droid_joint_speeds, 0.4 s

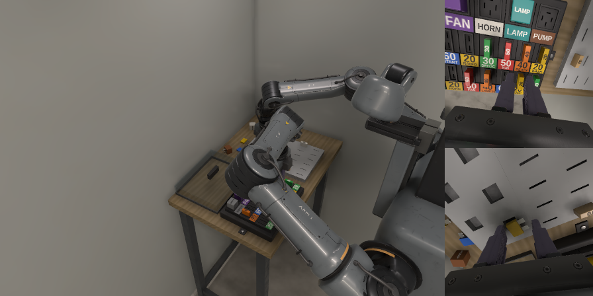R joints 109 24 -119 69 -73 27 54, 613 -212 48, 1 9 -100, -99 15 0, 43. L joints 118 3 -108 90 -66 29 6, 456 -70 103, 0 -11 -99, 9 -99 11, 19. Torso joints 378. Base. Camera 21 652 948, 53 -55 -64, -76 -65 -7

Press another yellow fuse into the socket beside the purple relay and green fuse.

[0.06, -0.07, -0.09, 0.05, -0.04, -0.02, 2.13, 0.54, -0.31, 1.02, 0.09, 0.00, 0.72, 0.11, -0.73, 0.76, -0.002, 0.000, 0.000, 0.000]
